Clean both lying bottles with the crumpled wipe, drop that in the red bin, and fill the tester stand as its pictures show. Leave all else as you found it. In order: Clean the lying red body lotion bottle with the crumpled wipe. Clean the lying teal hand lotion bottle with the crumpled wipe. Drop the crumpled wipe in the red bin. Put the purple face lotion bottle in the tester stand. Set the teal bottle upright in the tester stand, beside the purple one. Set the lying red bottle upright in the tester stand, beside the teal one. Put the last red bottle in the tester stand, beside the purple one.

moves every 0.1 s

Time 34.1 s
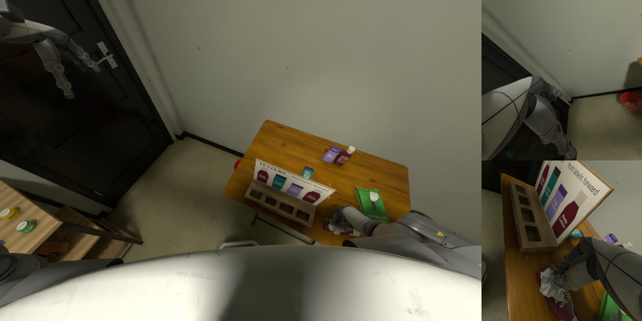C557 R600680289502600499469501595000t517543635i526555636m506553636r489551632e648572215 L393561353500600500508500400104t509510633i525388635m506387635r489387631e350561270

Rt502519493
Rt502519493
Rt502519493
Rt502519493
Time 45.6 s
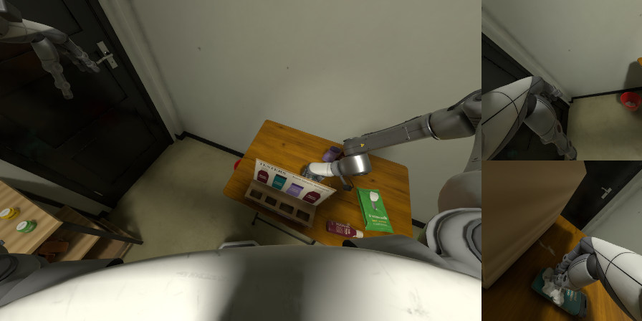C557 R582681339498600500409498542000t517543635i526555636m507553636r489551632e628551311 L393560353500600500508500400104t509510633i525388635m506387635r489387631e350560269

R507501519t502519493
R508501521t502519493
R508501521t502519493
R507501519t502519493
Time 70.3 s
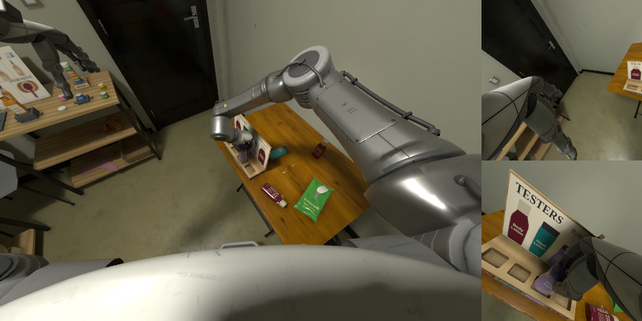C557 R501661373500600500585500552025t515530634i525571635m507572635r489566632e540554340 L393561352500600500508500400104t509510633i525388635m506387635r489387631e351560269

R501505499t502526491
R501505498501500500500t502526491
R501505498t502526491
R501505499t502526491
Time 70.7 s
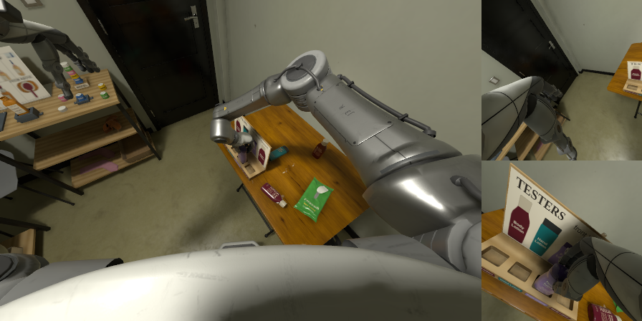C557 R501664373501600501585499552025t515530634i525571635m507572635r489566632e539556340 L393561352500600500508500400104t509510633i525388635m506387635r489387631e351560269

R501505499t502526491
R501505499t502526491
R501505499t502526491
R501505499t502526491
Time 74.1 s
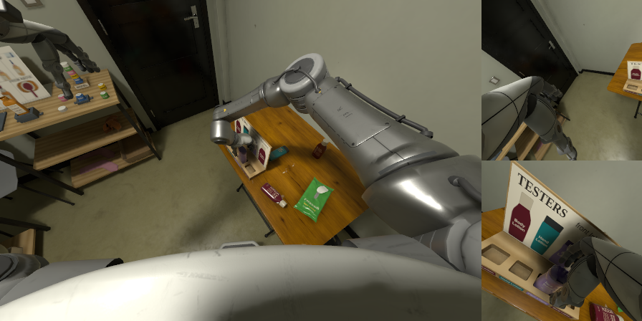C557 R500664373501600501585499552066t512510634i525592636m506592635r489593632e539557340 L393561352500600500508500400104t509510633i525388635m506387635r489387631e351560269

R501469498500499500500
R499460498500496501500
R496453496501492502500
R493449495501489503500m500500501
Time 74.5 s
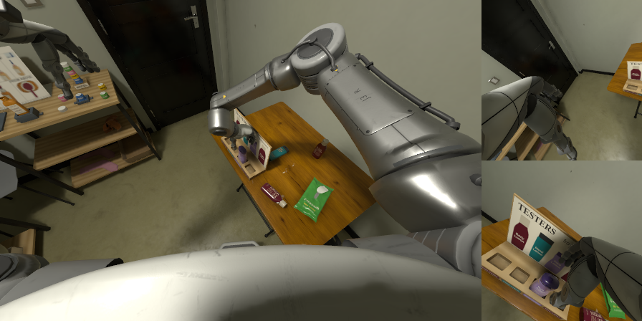C557 R499648372498600502581500559067t512510634i525592636m506594635r489593632e542544341 L393561352500600500508500400104t509510633i525388635m506387635r489387631e350560269

R491446494501487504500m500499501
R494448495500485504500
R501456497501484505500m500499500
R515469500501484505500
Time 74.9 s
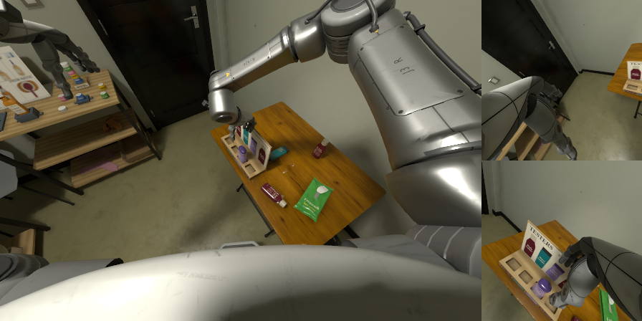C557 R497628371492600503566503575066t512510634i525592636m506593636r489593632e551526340 L393561352500600500508500400104t509510633i525388635m506387635r489387631e351560269

R533486504501483506500
R546499508501482506500
R554507510502482506500
R556509510502483507500
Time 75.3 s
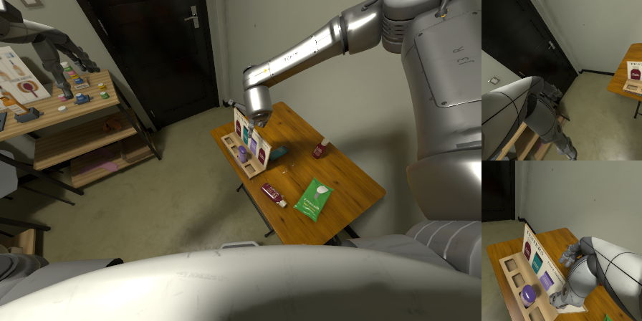C557 R515628375483599502545506589066t512510634i525592636m506592636r489593632e573521338 L393561352500600500508500400104t509510633i525388635m506387635r489387631e350560269

R556510510502483507500e562501483
R556510510502482507500
R556510510503482506500
R555512510502482506500
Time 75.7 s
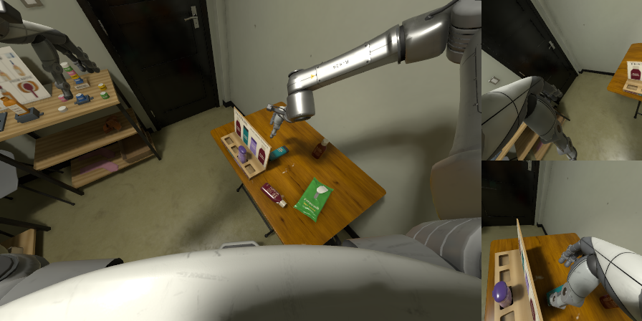C557 R536633379474597499520507598066t512510634i525592636m506592636r489593632e598522329 L393561352500600500508500400104t509510633i525388635m506387635r489387631e350561268

R552514510502482506500e536504480
R544519510502482506500e520507489
R531527510502483505500e504514501
R519535509502483505500
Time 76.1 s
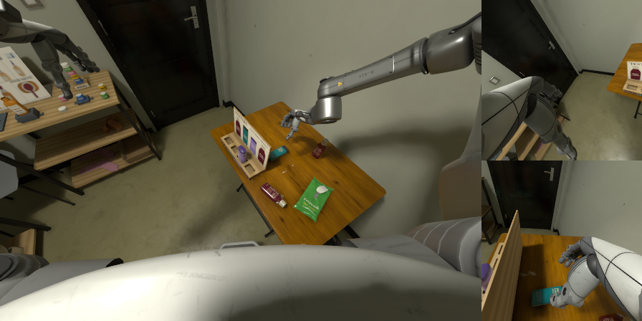C557 R552642384468594493494505600066t512510634i525592636m506592636r489593632e608524324 L393560352500600500508500400104t509510633i525388635m506387635r489387631e350560269

R512542508501482504500
R509544508501482503500
R507544508502482503500
R506545507502483504500
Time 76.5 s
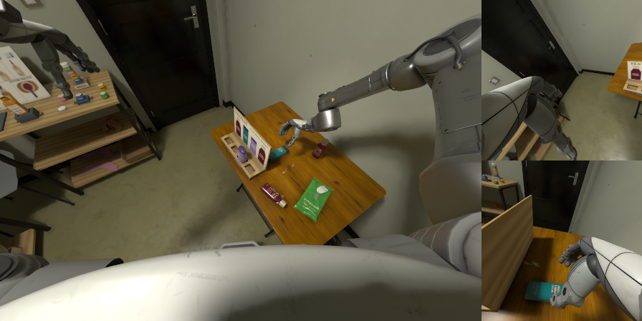C557 R556660386466593486468503595066t512510634i525592636m506592636r489593632e602537330 L393561352500600500508500400104t509510633i525388635m506387635r489387631e350560268

R507544506502483504500
R506540506501485503500
R505531505501488502500
R503521503501492501500
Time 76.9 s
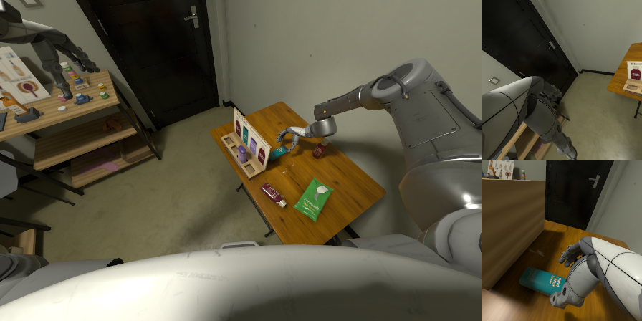C557 R558675389466592479449501586066t512510634i525592636m506592636r489593632e594556334 L393561352500600500508500400104t509510633i525388635m506387635r489387631e350560268

R502509500
R500502499501499500500
hold
hold
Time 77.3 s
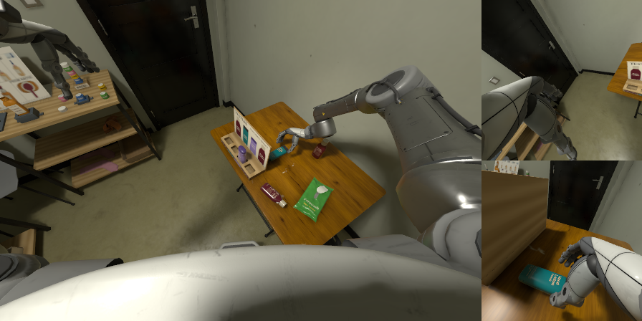C557 R558677389466592479447500585066t512510634i525592636m506592636r489593632e593560334 L393561352500600500508500400104t509510633i525388635m506387635r489387631e350560268

R498504498
R496510497
R493518495
R491521494
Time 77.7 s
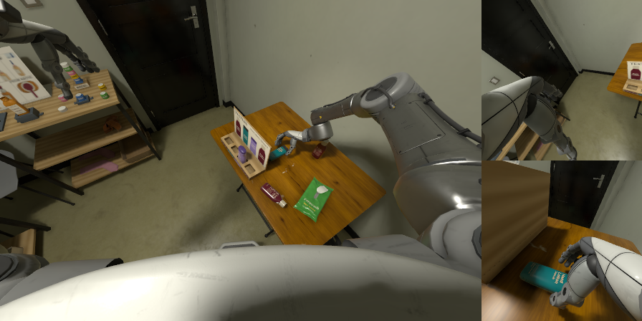C557 R556682388466592479447500585066t512510634i525592636m506592636r489593632e592564334 L393561352500600500508500400104t509510633i525388635m506387635r489387631e350560268

R491519494
R493514495
R497507497
hold
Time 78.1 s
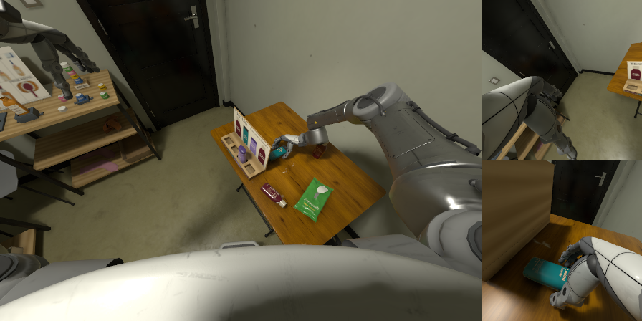C557 R553687387466592479448500585066t512510634i525592636m506592636r489593631e590569333 L393561352500600500508500400104t509510633i525388635m506387635r489387631e350560268

hold
Ri500499500m500498500r500498500
Rt501504500i500496500m500495500r500495500
Rt501507500i500492500m500491500r500491500
Rt502510500i500490500m500490500r500489500
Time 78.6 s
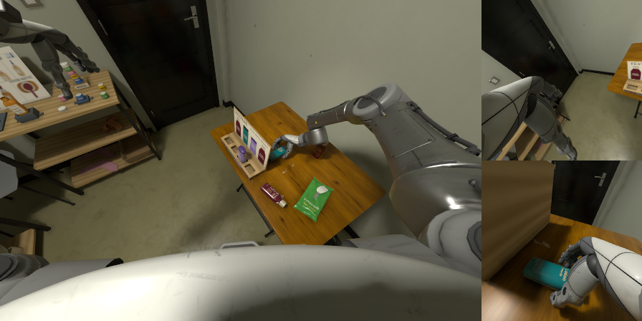C557 R553687387466592479448500585058t512513634i525588636m506587636r489589632e590569333 L393561352500600500508500400104t509510633i525388635m506387635r489387631e350560268

Rt502510500i500490500m500489500r500488500
Rt502510500i500490500m500489500r500489500
Rt500500499i500499499m500499499r500497500
Rt501512498i500496499m500499499r500498499
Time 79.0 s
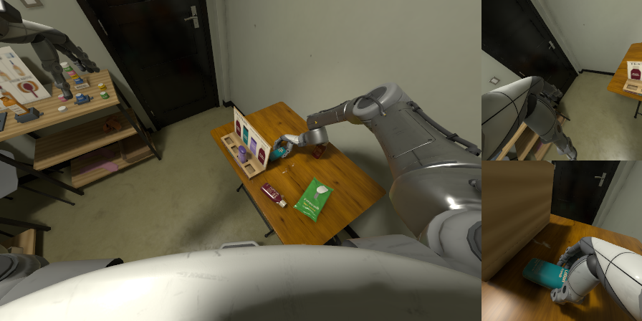C557 R553687387466592479448500585047t513516635i525579636m506579636r489579632e590569333 L393561352500600500508500400104t509510633i525388635m506387635r489387631e350560269

Rt502525495i499491498m500497498r500497499
Rt503531493i499486497m500493498
R501498499t502529493i499485497
R501491499t503530492i499483496m500490497
